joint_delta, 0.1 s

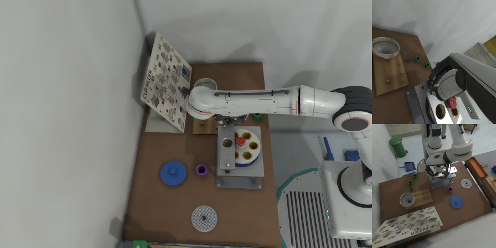R joints 8 27 76 -73 126 85, 578 -189 209, 0 0 -100, -74 -68 0, 16, tips 18 49 176, 34 88 177, 8 83 176, -14 61 80, -31 60 73. Torso joints 376. Base. Camera 596 444 1173, 13 -53 -84, -99 -8 -10

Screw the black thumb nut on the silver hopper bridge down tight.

R506511486496519505485t514523492i498489496m500493497r500500500l501500500 B500500500
